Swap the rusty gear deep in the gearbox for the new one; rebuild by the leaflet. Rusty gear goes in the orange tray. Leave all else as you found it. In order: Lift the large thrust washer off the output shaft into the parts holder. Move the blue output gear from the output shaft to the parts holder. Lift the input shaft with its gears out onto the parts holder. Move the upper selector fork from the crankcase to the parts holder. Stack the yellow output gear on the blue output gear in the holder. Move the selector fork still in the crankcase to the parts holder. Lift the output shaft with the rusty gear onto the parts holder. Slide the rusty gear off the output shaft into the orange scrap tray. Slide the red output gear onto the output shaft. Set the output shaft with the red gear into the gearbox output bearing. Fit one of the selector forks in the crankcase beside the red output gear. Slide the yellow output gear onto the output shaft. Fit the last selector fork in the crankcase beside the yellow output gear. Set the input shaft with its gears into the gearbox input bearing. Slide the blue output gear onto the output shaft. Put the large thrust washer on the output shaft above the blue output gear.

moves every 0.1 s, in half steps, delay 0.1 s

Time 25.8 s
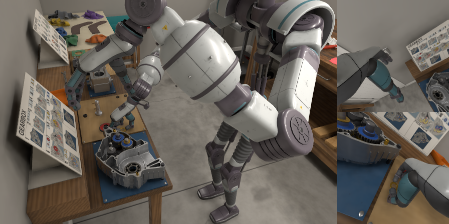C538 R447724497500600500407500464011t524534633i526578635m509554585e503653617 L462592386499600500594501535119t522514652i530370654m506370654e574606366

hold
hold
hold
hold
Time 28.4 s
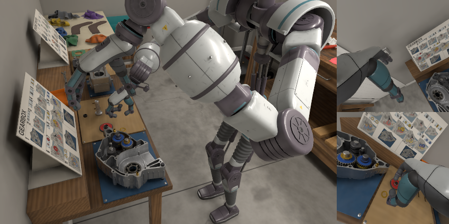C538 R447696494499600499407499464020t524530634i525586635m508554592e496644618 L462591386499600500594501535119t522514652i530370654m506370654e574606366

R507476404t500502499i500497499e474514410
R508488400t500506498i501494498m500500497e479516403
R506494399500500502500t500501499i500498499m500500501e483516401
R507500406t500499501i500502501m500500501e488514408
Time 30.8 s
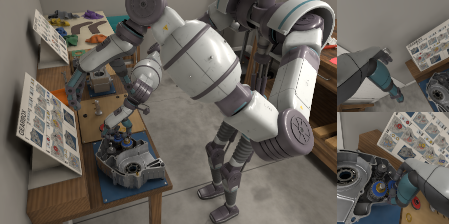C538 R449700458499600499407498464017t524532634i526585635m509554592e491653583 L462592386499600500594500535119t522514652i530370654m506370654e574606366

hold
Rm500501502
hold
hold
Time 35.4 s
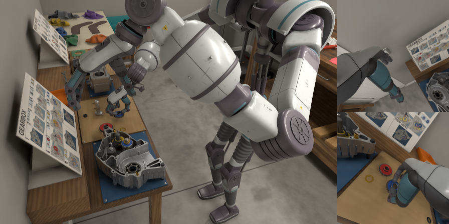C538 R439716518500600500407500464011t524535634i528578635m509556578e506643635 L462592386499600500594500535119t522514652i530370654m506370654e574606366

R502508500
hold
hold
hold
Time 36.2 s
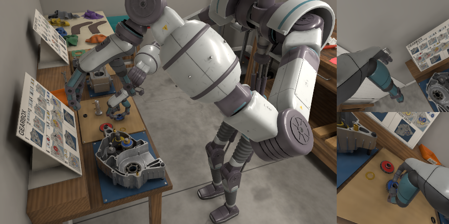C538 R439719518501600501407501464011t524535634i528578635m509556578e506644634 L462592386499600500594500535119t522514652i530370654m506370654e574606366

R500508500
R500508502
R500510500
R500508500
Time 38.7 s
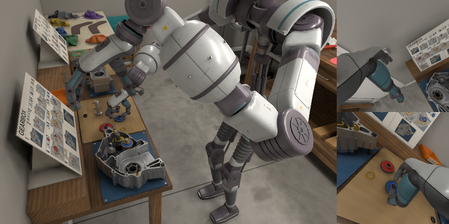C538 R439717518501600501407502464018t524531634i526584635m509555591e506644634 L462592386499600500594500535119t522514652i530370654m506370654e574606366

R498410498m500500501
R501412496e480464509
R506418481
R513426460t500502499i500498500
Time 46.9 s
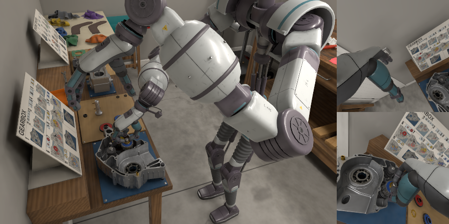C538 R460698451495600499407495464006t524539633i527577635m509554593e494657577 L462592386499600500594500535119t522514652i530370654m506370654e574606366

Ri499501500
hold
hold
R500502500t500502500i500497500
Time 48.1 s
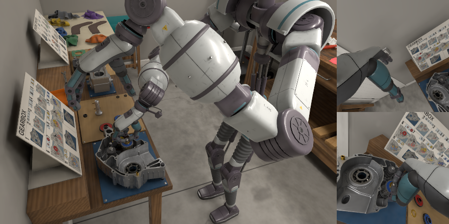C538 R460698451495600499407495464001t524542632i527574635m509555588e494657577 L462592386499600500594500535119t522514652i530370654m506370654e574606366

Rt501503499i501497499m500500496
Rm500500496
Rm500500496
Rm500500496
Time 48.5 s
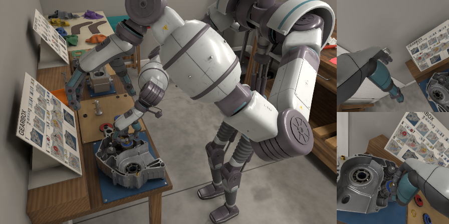C538 R460698451495600499407495464002t524542633i527574635m509555583e494657577 L462592386499600500594500535119t522514652i530370654m506370654e574606366

Rt500505498i500495498m500500496
Rt501506497i501494497m500501497
Rt501508497i501493497
hold
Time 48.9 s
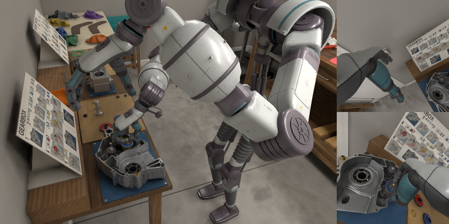C538 R460698451495600499407495464002t524542632i527574635m509555579e494657577 L462592386499600500594500535119t522514652i530370654m506370654e574606366

Rt501504498i500496498
Rt501503499i500497499
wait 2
Rt500502499i500498499
Rt500501500i500499500
R500498500t500499500i500501500
R500496500
R498492500t500499500i500501500
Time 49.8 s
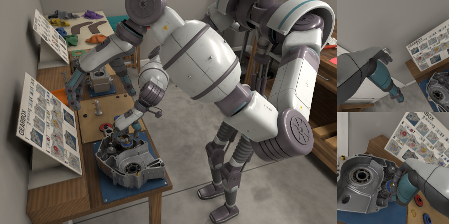C538 R460698451495600499407495464004t524541633i527575635m509556579e494657577 L462592386499600500594500535119t522514652i530370654m506370654e574606366

R498490500498500500500
R500492500t500499500
hold
Ri500501500m500500501
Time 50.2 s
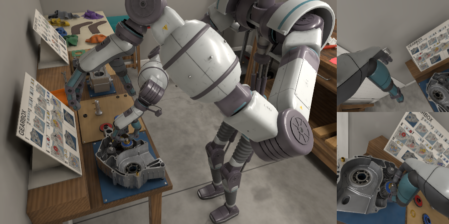C538 R460697451495600498407495464005t524540633i527576635m509556579e493656578 L462592386499600500594501535119t522514652i530370654m506370654e574606366

Rm500499507
Rm500500507
R500502500m500500507
R500504500m500500507
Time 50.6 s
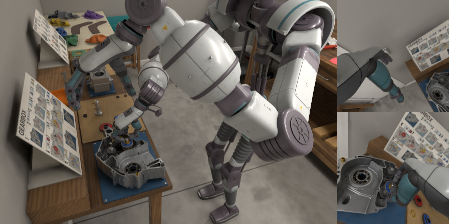C538 R460697451495600498407495464006t524540633i527577635m509555585e493656578 L462592386499600500594500535119t522514652i530370654m506370654e574606366

R500508500m500499506
R500512500
R500514500m500500502
R500512500
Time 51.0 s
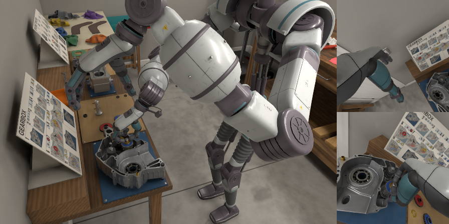C538 R460698451495600498407495464005t524540633i527577635m509554592e494657578 L462592386499600500594500535119t522514652i530370654m506370654e574606366

R500500500
hold
hold
hold
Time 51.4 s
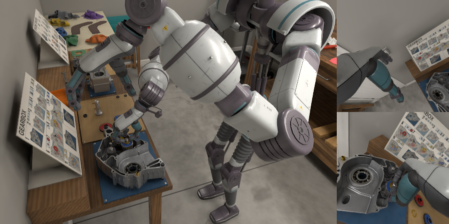C538 R460698451495600498407495464005t524540633i527577635m509555593e494657578 L462592386499600500594500535119t522514652i530370654m506370654e574606366

Rt501500501
hold
hold
R500502500
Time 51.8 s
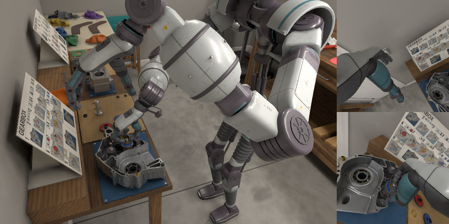C538 R460698451495600498407495464005t524540633i527577635m509555593e494657577 L462592386499600500594500535119t522514652i530370654m506370654e574606366

Rt500502500i500498500
Rt500504500i500495500
Rt500504500
Rt500500499i500500499
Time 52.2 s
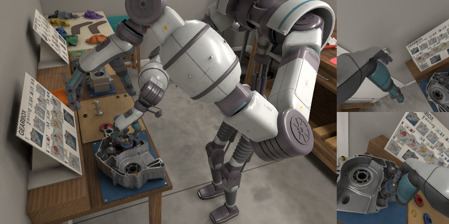C538 R460698451495600498407495464002t524542633i527574635m509555593e494657578 L462592386499600500594500535119t522514652i530370654m506370654e574606366

Rt501504498i501497498m500500498
Rt501508496i501493496m500499496
Rt501510496i502490496
Rm500500496
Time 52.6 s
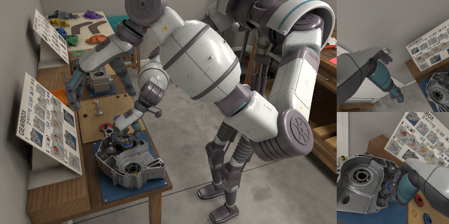C538 R460698451495600498407495464001t524542632i527574634m509554590e494657578 L462592386499600500594500535119t522514652i530370654m506370654e574606366

Rt501510496m500500496
R500502500i501490496m500500496
Rm500500496
hold
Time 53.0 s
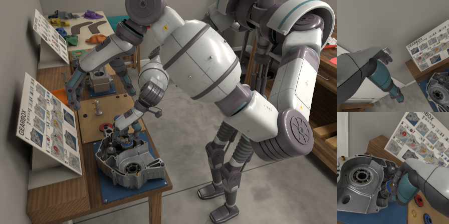C538 R460698451495600498407495464001t524542633i527573635m509554584e494657578 L462592386499600500594500535119t522514652i530370654m506370654e574606366

Rt501511495m500500496
hold
Rm500501497
R500500500
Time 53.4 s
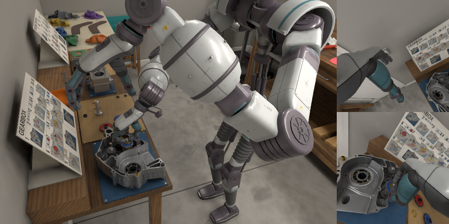C538 R460698451495600498407495464001t524542633i527573635m509554580e494657578 L462592386499600500594500535119t522514652i530370654m506370654e574606366

R500496500
R500494500
R500490500
R500488500
hold
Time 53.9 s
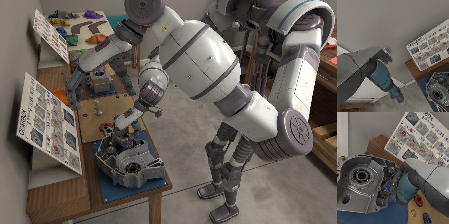C538 R460697451495600498407495464001t524543633i527574636m509555579e494657577 L462592386499600500594500535119t522514652i530370654m506370654e573606366

R500494500
hold
hold
R500484500
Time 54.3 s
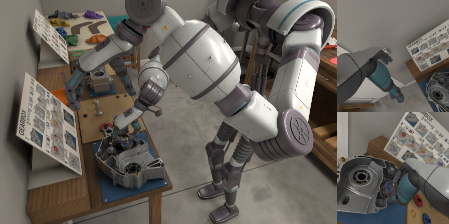C538 R460697451495600498407495464001t524543633i527573636m509555579e494657577 L462592386499600500594500535119t522514652i530370654m506370654e574606366

R502470500
R502454500
R502450500e485480495
R500448500e483478493
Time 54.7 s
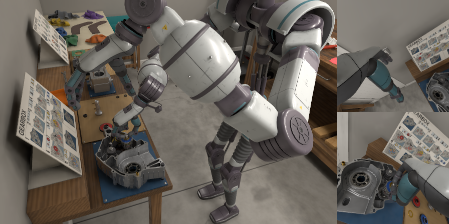C538 R460691451495600498407495464001t524543633i527573636m509555579e493656577 L462592386499600500594500535119t522514652i530370654m506370654e574606366

R500452500e485480493
R502452500
R500448500
R497446504
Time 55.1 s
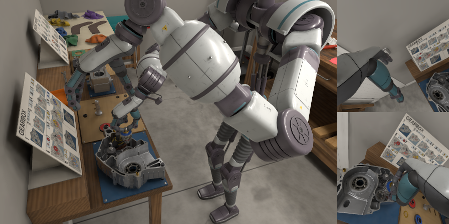C538 R460681451495600498407495464001t524543633i527573636m509555579e490652576 L462592386499600500594500535119t522514652i530370654m506370654e574606366

R490448512
R465466536e486476532
R442488563e489478561
R427502580e496482579
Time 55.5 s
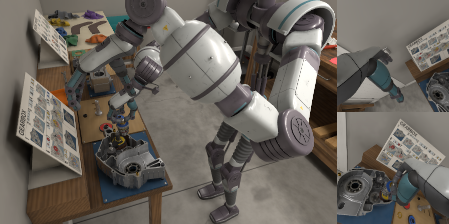C538 R454673458495600498407495464001t524543633i527573636m509555579e487646582 L462592386499600501594501535119t522514652i530370654m506370654e574606366

R424502584500500500500e500482581
R420498583e502476580
R424500582e505476576
R424502582e505478574
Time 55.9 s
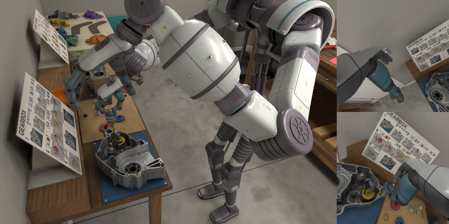C538 R437674475495600498407495464001t524543633i527573636m509555579e487642598 L462592386499600500594501535119t522514652i530370654m506370654e574606366

R424502584500500502500e506478568
R422500585e508476567
R422498583e509474561
R422500583e508476554
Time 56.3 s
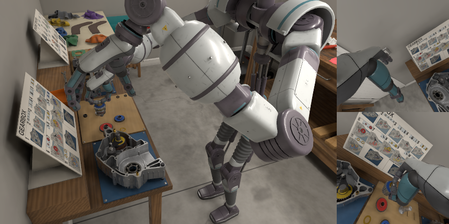C538 R421674493494600498407494463001t524543633i527573636m509555579e489637611 L462591386499600500594501535119t522514652i530370654m506370654e574606366

R427504580e509478550
R432510573498500502500e509482542
R437518566t502510496i502490494m500501499e510488534
R452538552500502502500e512500523
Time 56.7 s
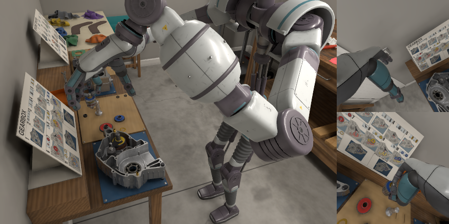C538 R407676507494600498407494463001t524543633i527573636m509555579e490634619 L462592386499600500594501535119t522514652i530370654m506370654e574606366

R467552537e512510512
R482560521e511518504
R492568511e513524498
R500570502e513526494
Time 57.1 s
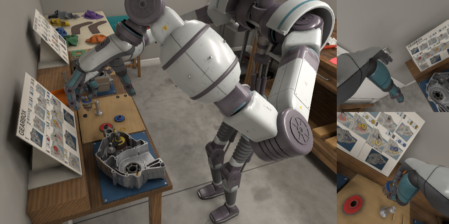C538 R401689514494600498407494464002t525543633i527573636m509556578e492636622 L462592386499600500594500535119t522514652i530370654m506370654e574606366

R500562500e512522492
R502550498e510518492
R502534500e505514495
R502514500e502506498
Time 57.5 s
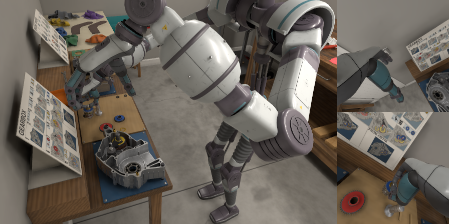C538 R401701514494600498407493464002t525543634i527573636m509556578e495640620 L462592386499600500594500535119t522514652i530370654m506370654e574606366

hold
R500494500
hold
hold
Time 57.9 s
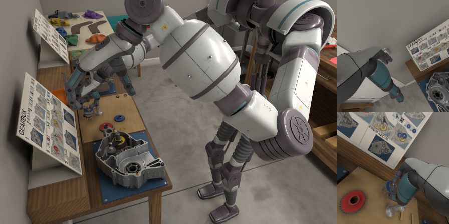C538 R401703514494600498407493464002t525543634i527573636m509556578e495641620 L462592386499600500594500535119t522514652i530370654m506370654e574606366

hold
hold
R500494500
hold
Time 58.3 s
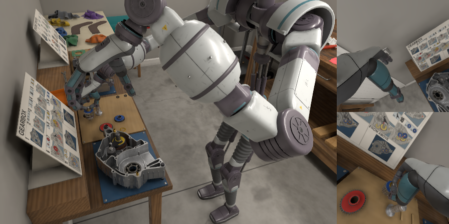C538 R401703514494600498407493464002t525543634i527573636m509556578e495641620 L462592386499600500594500535119t522514652i530370654m506370654e574606366

hold
R500498500502500500500
R500502500504500501500
R500506500504500501500
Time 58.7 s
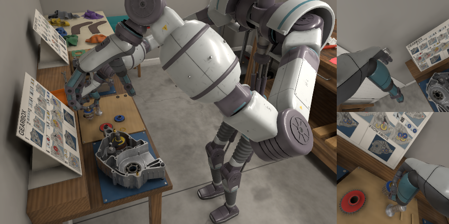C538 R401703514493600499407493464002t525543634i527573636m509556578e495641619 L462592386499600500594500535119t522514652i530370654m506370654e574606366

R502508500
R502508500
R502508498
R500506498
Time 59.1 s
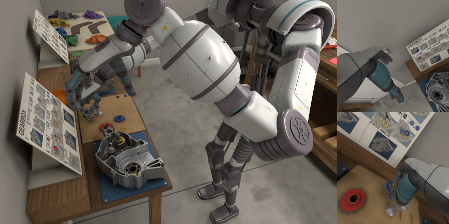C538 R400705514493600500407493464002t525543633i527573636m509556578e495642618 L462592386499600500594500535119t522514652i530370654m506370654e574606366

R502496500
hold
hold
hold
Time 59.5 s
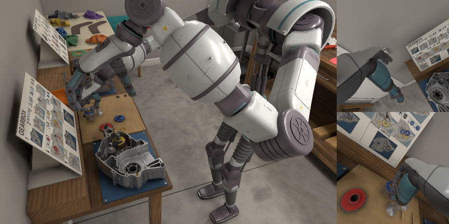C538 R401705514493600500407494464002t525543633i527573635m509556578e495642618 L462592386499600500594500535119t522514652i530370654m506370654e574606366

hold
hold
R500500500t500506497i501494496
Rt500501500i500499500
Rt500499500i500501500
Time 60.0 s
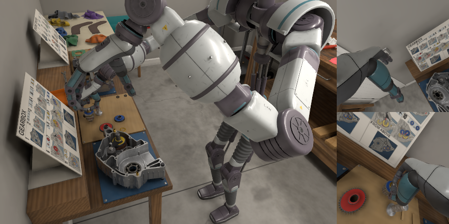C538 R401705514493600500407494464002t525542633i527574635m509556578e495642618 L462592386499600500594500535119t522514652i530370654m506370654e574606366

R500498500
Rt500499500i500501500
Rt500499500
Rt500495500i499504500
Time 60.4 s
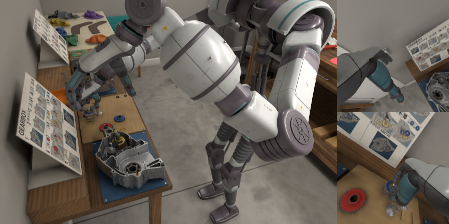C538 R401705514493600500407494464004t525541634i527575636m509556578e495642618 L462592386499600500594500535119t522514652i530370654m506370654e574606366

Rt500494500i499507499m500499506
Rt500496500m500500507
Rm500500507
R500494500i500499500m500500507
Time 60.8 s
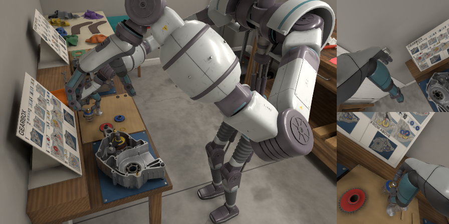C538 R401705514493600500407494464013t525536634i526582635m509556585e495642618 L462592386499600500594500535119t522514652i530370654m506370654e574606366

R500478500m500499506
R500456500m500499505
R500434498
R506428489502498498500
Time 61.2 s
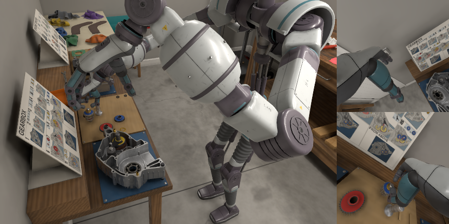C538 R401697514493600500407493464012t524535634i526581635m509554592e494640620 L462592386499600500594500535119t522514652i530370654m506370654e574606366

R521438465502496498500
R537458440500494498500t500502499i500498500e484492477
R551482420500492498500i500498499e486504465
R557492409500490498500t499500500i500499500e486514453
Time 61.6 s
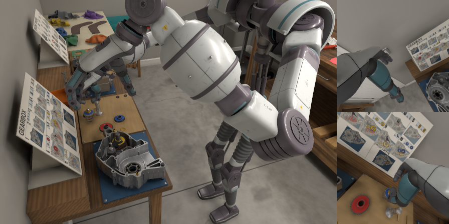C538 R408688503494600500408494460010t524537633i526579635m509554592e491638615 L462592386499600500594500535119t522514652i530370654m506370654e574606366

R558498405500490498500t500500499i500499500e489520447
R558498407498490498500t501504498i501495498m500500498e490518445
R558498407498490498500t500501500i500500501m500500501e490516443
R559498407500490498500i500502501m500500501e491516439
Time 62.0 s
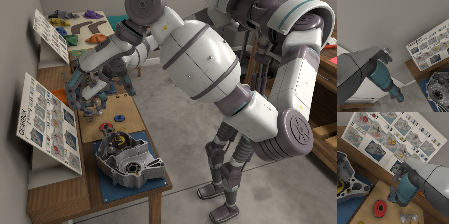C538 R418687486495600499411495454006t525539632i527576634m509554591e489641607 L462592386499600500594500535119t522514652i530370654m506370654e574606366

R559500407500490498500e493518436
R558498407500490500500e494516434
R558498407498490500500e494514432
R557500409498490498500e496514432
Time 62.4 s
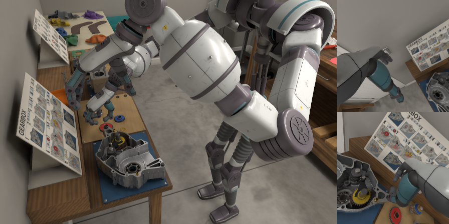C538 R431687466496600499415496448009t524538633i526579635m509554593e487645593 L462592386499600500594500535119t522514652i530370654m506370654e574606366

R554506416498490498500e500512435
R545518429500490498500
R534538447
R522552467
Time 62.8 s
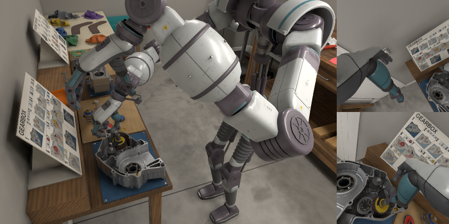C538 R442691449497600499418497442009t524538633i526580635m509554593e488648578 L462592386499600500594500535119t522514652i530370654m506370654e574606366

R511550486
R501534496
R500518500
hold
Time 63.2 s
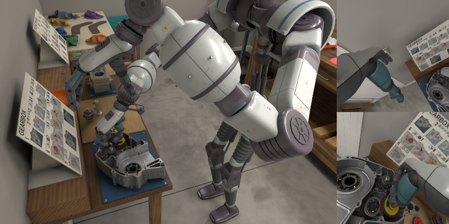C538 R443698447497600499418497442009t524538633i526580635m509554593e490652576 L462592386499600500594500535119t522514652i530370654m506370654e574606366

hold
hold
hold
hold
R500502502
